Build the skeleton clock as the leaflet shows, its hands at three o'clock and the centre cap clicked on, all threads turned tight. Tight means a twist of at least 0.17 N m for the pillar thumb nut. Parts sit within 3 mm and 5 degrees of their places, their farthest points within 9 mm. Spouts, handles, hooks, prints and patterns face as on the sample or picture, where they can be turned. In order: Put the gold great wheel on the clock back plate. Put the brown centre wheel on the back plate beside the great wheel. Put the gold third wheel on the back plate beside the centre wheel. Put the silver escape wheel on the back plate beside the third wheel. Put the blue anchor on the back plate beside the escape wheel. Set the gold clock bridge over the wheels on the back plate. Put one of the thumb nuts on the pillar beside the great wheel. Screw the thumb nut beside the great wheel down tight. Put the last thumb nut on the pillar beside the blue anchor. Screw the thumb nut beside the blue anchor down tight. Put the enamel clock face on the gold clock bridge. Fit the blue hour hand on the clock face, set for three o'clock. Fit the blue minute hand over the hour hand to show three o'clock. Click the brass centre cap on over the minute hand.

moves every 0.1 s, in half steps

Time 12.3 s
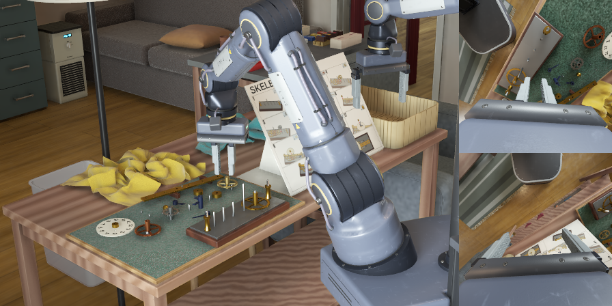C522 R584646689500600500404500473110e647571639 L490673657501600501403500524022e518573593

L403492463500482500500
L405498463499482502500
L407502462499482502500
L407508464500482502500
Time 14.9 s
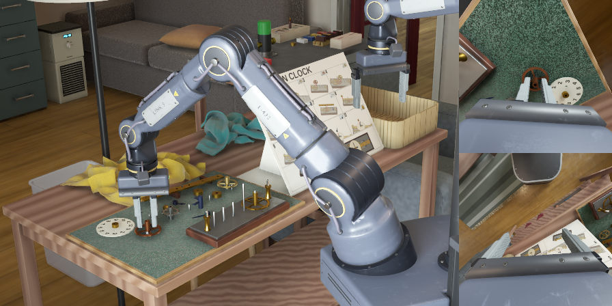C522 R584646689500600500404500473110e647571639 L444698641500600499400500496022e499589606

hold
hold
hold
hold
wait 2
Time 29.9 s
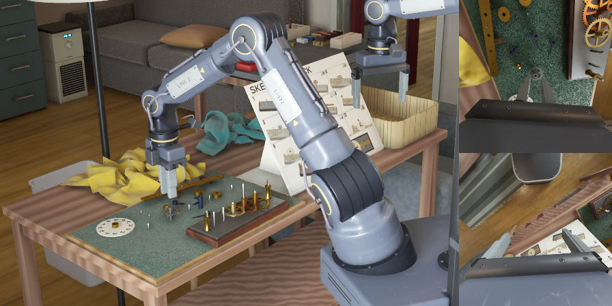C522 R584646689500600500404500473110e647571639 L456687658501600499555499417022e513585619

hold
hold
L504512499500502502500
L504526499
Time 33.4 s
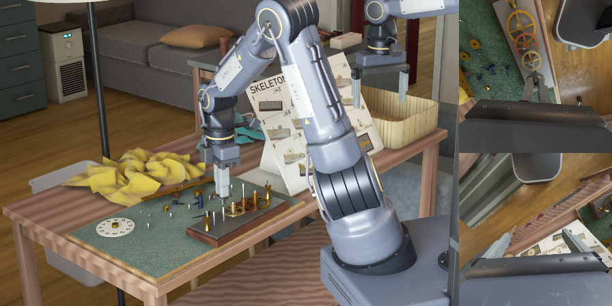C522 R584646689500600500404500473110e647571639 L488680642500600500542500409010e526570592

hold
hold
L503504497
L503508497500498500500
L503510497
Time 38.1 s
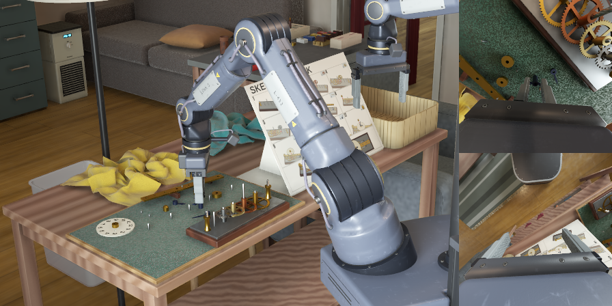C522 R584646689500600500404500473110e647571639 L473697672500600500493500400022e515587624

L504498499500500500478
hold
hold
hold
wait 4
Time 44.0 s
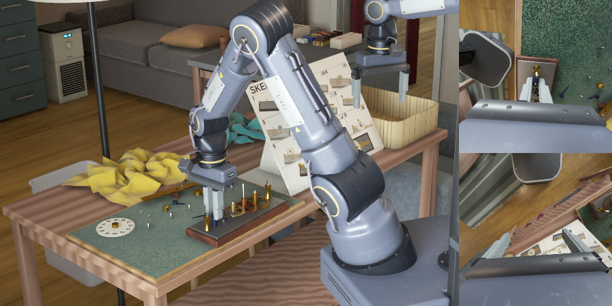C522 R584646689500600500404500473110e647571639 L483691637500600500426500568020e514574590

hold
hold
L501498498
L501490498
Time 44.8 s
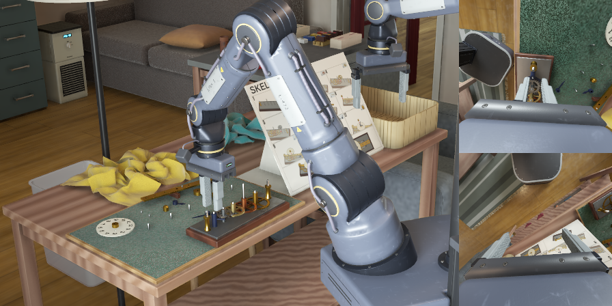C522 R584646689500600500404500473110e647571639 L482685639500600500427500569029e515573588

L475478576498510500500
L468488590498512500500
L465492595500512500500
L467498594500510500500e466550592
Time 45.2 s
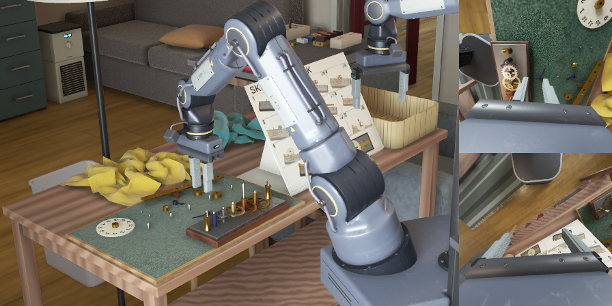C522 R584646690500600500404500473110e647571639 L475681657501600498433502574030e511578600

L467500594500512500500
L467504594500512500500
L465504595500512500500
L466508590500510500500
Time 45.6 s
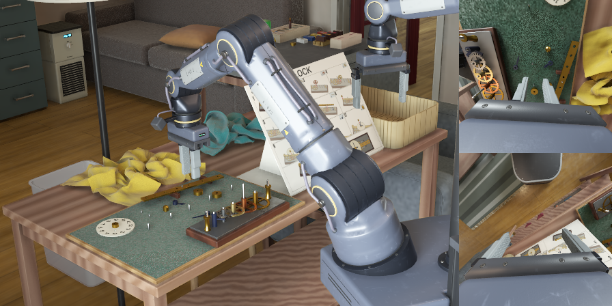C522 R584646689500600500404500473110e647571639 L469682674501600498438503579030e506588616

L469510585500510500500
L474518574500508500500
L479522558500508500500
L489524533
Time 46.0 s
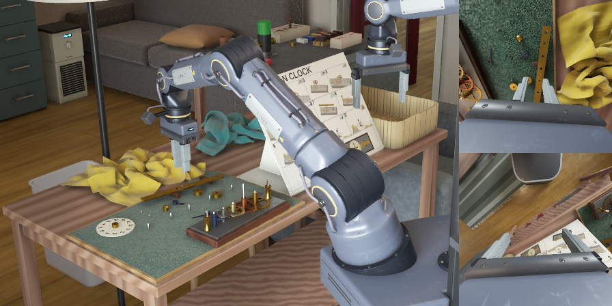C522 R584646689500600500404500473110e647571639 L462685693502600496444504583030e502602629

L498520511
L504514499
L503506497
hold
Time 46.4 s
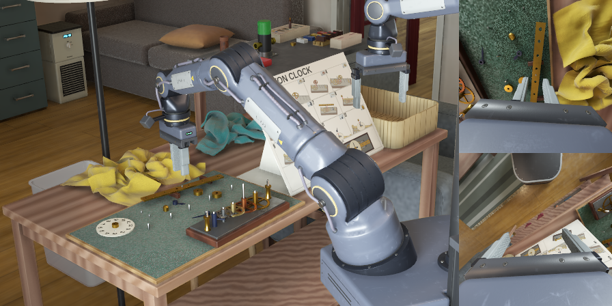C522 R584646689500600500404500473110e647571639 L461688695502600497445504583030e502604631

L503500497
hold
hold
L505510497500500502500
L505522497503500503500
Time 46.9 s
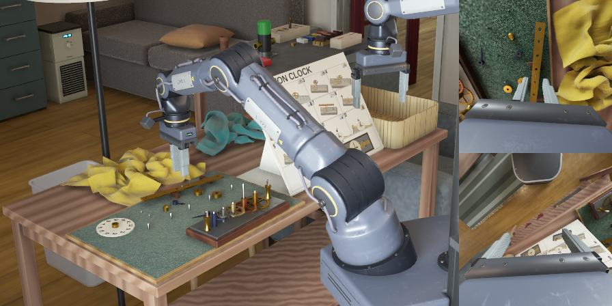C522 R584646689500600500404500473110e647571639 L461689695501600497445503583030e502604631

L505532495505500503500
L503536495
L503536497502500501500
L503534497
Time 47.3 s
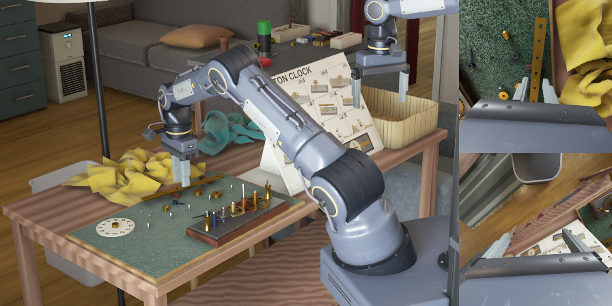C522 R584646689500600500404500473110e647571639 L461697695500600499445500583030e501605631

L503526497
L503522497
hold
hold
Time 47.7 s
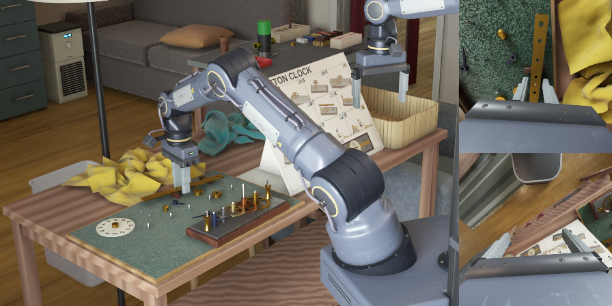C522 R584646689500600500404500473110e647571639 L461700695500600499445500583030e500607632

hold
L503500497500500500470
hold
hold
hold
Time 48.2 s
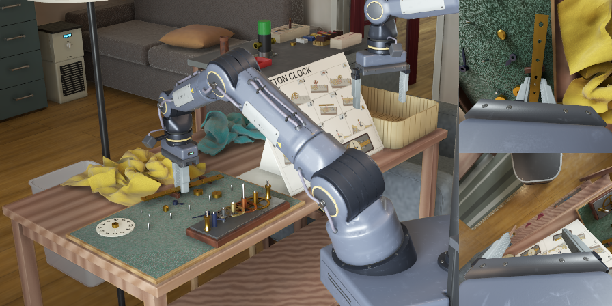C522 R584646689500600500404500473110e647571639 L461700695500600499445500583021e500607632

hold
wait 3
L505488497
L505476495
L508462492500498502500
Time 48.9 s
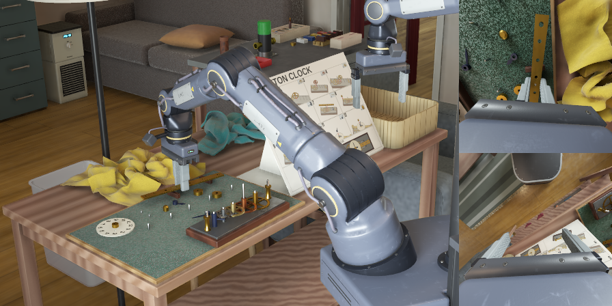C522 R584646689500600500404500473110e647571639 L461698694500600499445500583019e501606631

L517454484
L533448464500494500500
L546448444500492500500
L558452431500488500500
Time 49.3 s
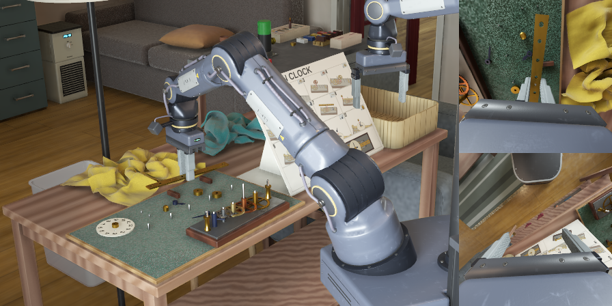C522 R584646689500600500404500473110e647571639 L467688688499600500442500581019e504595624

L563460426500488500500
L566464421500488500500
L568468420500488500500
L566470423500488498500
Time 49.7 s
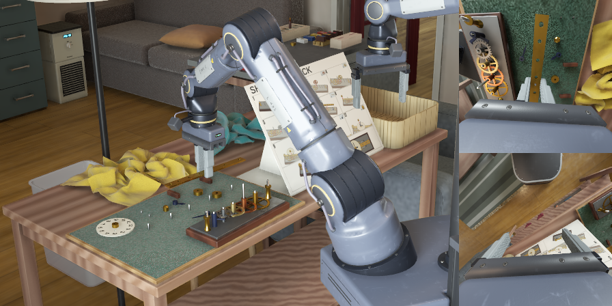C522 R584646689500600500404500473110e647571639 L479681673499600500435499576019e511581609

L566472423500488498500
L563476426498488500500
L561480428498488500500
L552490441500490500500
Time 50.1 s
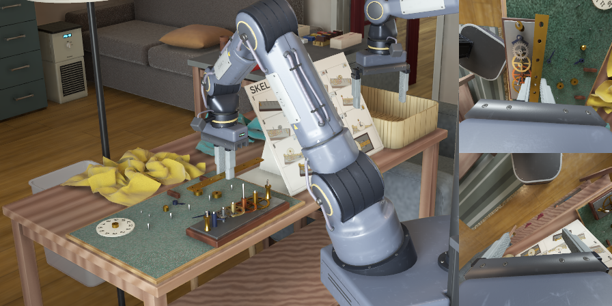C522 R584646689500600500404500473110e647571639 L491676657499600500429499570019e517574594

L542500451500494500500
L527512473
L512516489
L505512497500498498500
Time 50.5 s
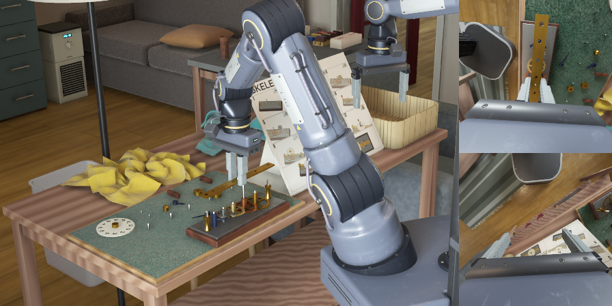C522 R584646689500600500404500473110e647571639 L497677651499600500427499568019e519572589

L503506497
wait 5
L504500499
hold
hold
L502502500500500502500
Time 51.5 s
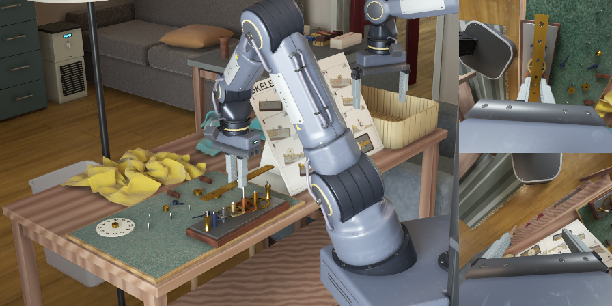C522 R584646689500600500404500473110e647571639 L497678651500600500426500567019e519572589

L500506500499502502500
L500510500
L502510500
L504510499
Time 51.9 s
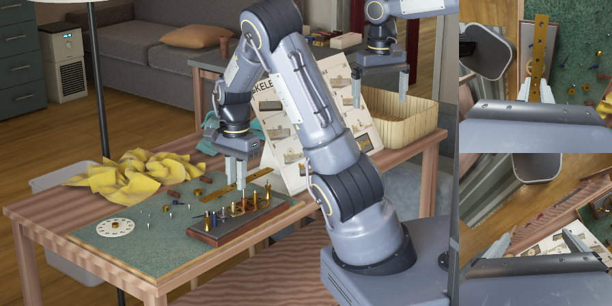C522 R584646689500600500404500473110e647571639 L496680651499600499427500568019e518573591

L503510497
L503512497
L503512497
L504512499
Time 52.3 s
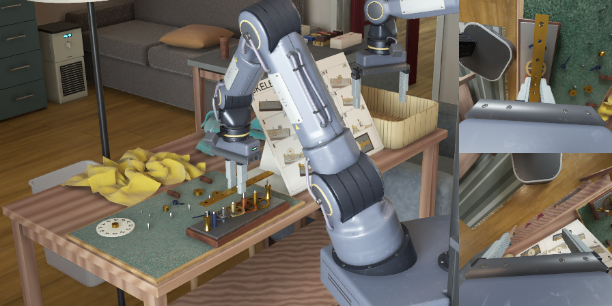C522 R584646689500600500404500473110e647571639 L496683651499600499427500568019e518573592

L502512500
L502512500
L503510497
L503510497
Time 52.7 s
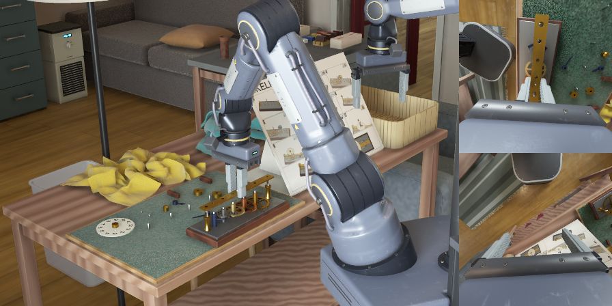C522 R584646689500600500404500473110e647571639 L496685651499600499427500568019e517574594

L504512499
L504512499
L503512497
L503512497
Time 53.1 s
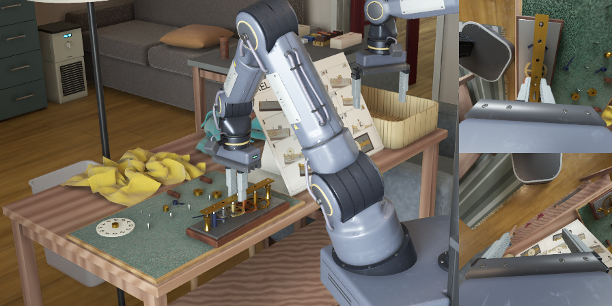C522 R584646689500600500404500473110e647571639 L496687651499600499427500568019e517574596

L504512499
L504510499
L503508497
hold
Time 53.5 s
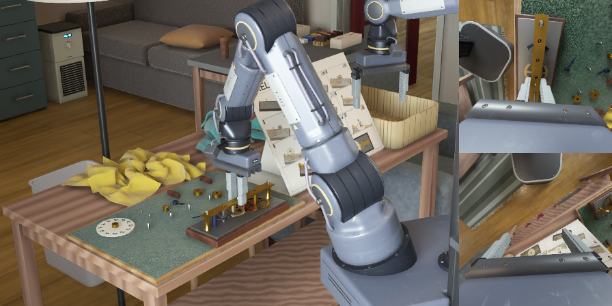C522 R584646689500600500404500473110e647571639 L496690651500600500427500568019e516575597

hold
hold
L502502500500500502510
L502502500500500502508
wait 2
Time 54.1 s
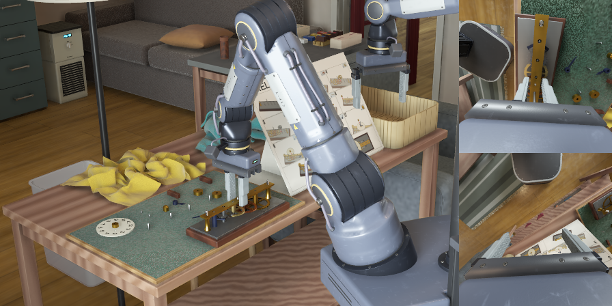C522 R584646689500600500404500473110e647571639 L496690651499600500427499568027e516575597

hold
hold
L503494497
L504484499
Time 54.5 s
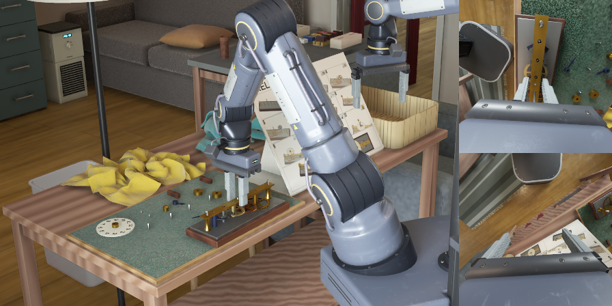C522 R584646689500600500404500473110e647571639 L496689651499600500427499568027e516575597

L500470498500498500507
L491460496500492500500
L479466497500484500500
L467482500500474500500
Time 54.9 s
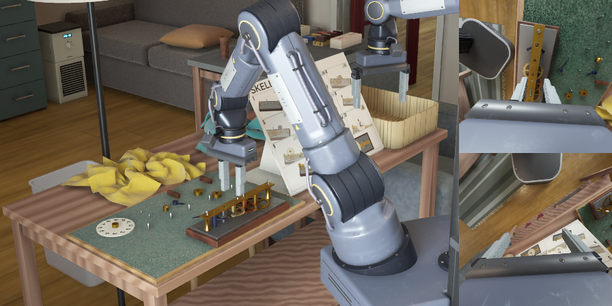C522 R584646689500600500404500473110e647571639 L493682651499600500422499562034e517573592

L463500519500468500500
L468510549500464500500
L477514575500464500500
L483514592500464500500
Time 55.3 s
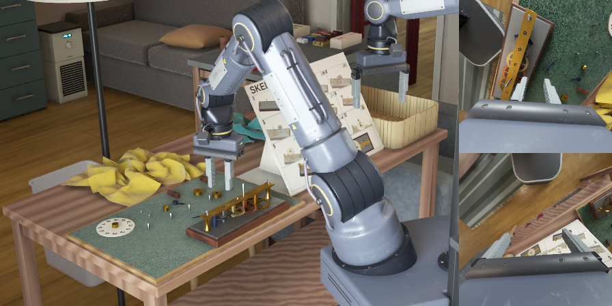C522 R584646689500600500404500473110e647571639 L486684662500600500409500541034e515576602

L488514597500466500500
L490516597500468502500
L492518588500472502500
L494522571502476501500e494552581
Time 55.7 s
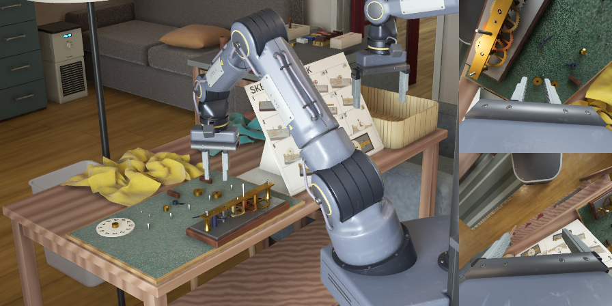C522 R584646689500600500404500473110e647571639 L484687682500600499402500520034e514584619

L497526548502484500500e492546563
L502524524502492500500
L501518504
L501510498500500502500
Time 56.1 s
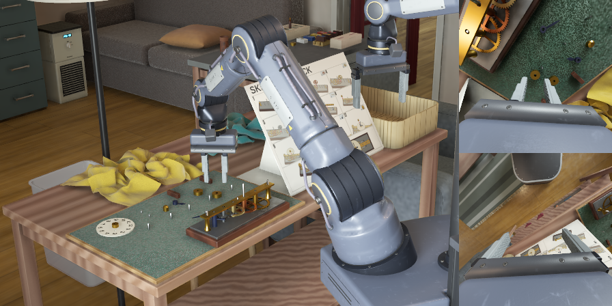C522 R584646689500600500404500473110e647570639 L483692687500600500401500514034e514589626

L503502497
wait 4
L501500498
hold
hold
L503500497
hold
L503502497
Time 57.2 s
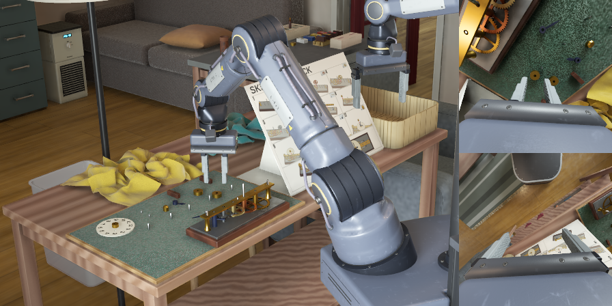C522 R584646689500600500404500473110e647571639 L483692687500600500401500514034e514589626

L503512497500502500500
L505524497
L505534497502504500500
L505536497
